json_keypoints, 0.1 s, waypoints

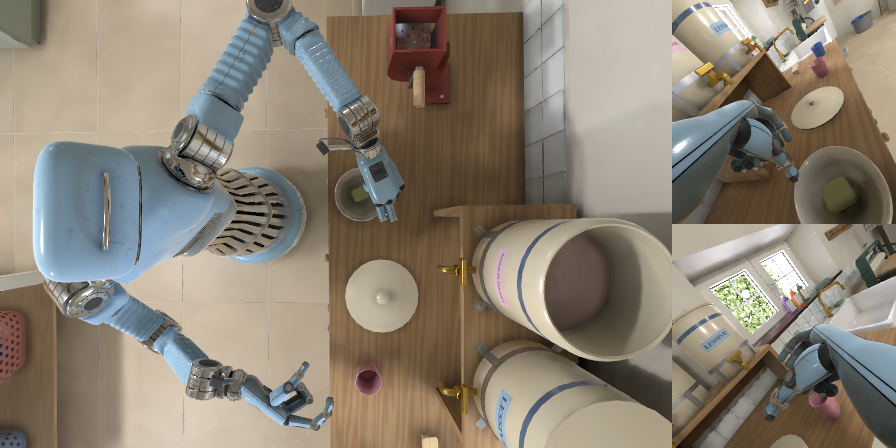R 552 -27 272, 17 97 -19, 99 -16 5, 77, tips 16 39 129, 26 133 127, 6 133 127, -10 63 71, -21 61 63. L 358 378 151, 0 -2 -100, -95 32 0, 48, tips 16 -57 128, 25 -121 128, 7 -121 127, -9 -63 71, -21 -61 63. Camera 347 273 1072, -2 -1 -100, 71 70 -2
{"right": {"points": [531.7, -143.2, 295.0, 504.0, -19.3, 269.7, 599.7, -35.0, 274.6], "thumb": [15.9, 39.4, 129.2], "index": [25.7, 132.9, 127.4], "middle": [6.4, 133.1, 127.2], "ring": [-9.8, 63.4, 71.2], "little": [-21.0, 60.5, 63.1]}, "left": {"points": [358.2, 380.5, 270.8, 325.6, 389.2, 150.7, 389.8, 367.1, 150.9], "thumb": [16.1, -56.8, 127.8], "index": [25.5, -121.2, 127.6], "middle": [7.3, -121.3, 127.1], "ring": [-9.1, -62.8, 71.3], "little": [-20.7, -60.9, 62.9]}}

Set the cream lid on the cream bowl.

{"right": {"points": [565.5, -37.1, 232.0, 526.2, 63.2, 163.9, 611.4, 65.7, 172.3], "thumb": [16.1, 47.3, 127.7], "index": [25.7, 128.2, 127.4], "middle": [6.4, 128.4, 127.2], "ring": [-9.8, 63.4, 69.2], "little": [-20.0, 60.6, 61.1]}, "left": {"points": [404.7, 469.1, 357.1, 367.7, 425.8, 246.3, 433.6, 413.8, 249.3], "thumb": [16.2, -57.5, 128.2], "index": [25.5, -121.8, 127.7], "middle": [7.3, -121.5, 127.1], "ring": [-9.8, -62.6, 71.5], "little": [-20.8, -61.0, 62.2]}}
